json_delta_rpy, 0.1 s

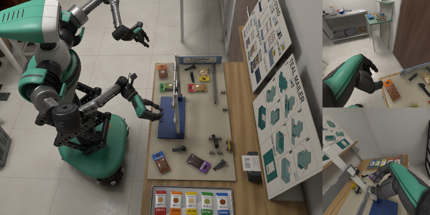R 568 -247 1032, 86 3 -50, 4 -100 0, 16, tips 15 31 125, 24 62 125, 7 62 126, -10 40 66, -22 39 60. L 477 208 1048, 50 1 -86, 4 -100 1, 16, tips 15 -25 125, 15 -69 126, 6 -43 74, -10 -40 66, -21 -39 59. Base. Camera 688 -950 2079, -9 57 -82, 100 5 -7

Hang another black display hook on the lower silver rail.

{"right": {"grip": 0.29, "thumb": {"thumb_x": 0.0, "thumb_y": -10.9, "thumb_z": 1.0}, "index": {"index_x": -1.1, "index_y": 12.2, "index_z": 0.6}, "middle": {"middle_x": -1.0, "middle_y": -8.5, "middle_z": -9.6}}}
